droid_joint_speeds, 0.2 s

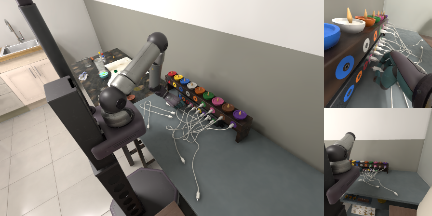R joints -17 69 22 102 89 -75 26, 498 91 26, 51 -15 -85, -1 -99 17, 1, tips 18 35 107, 19 58 109, 6 45 63, -10 42 56, -22 42 51. Torso joints 776. Base. Camera -40 -634 801, 35 67 -65, 82 -55 -13

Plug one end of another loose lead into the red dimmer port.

[0.01, 0.01, 0.00, -0.04, 0.02, -0.01, -0.03, 1.00, 0.000, 0.000, 0.000, 0.000, 0.000, 0.000, 0.000, 0.000, 0.000, 0.000, 0.000, 0.000, 0.000, 0.000, 0.000, 0.000, 0.000, 0.000, 0.00]
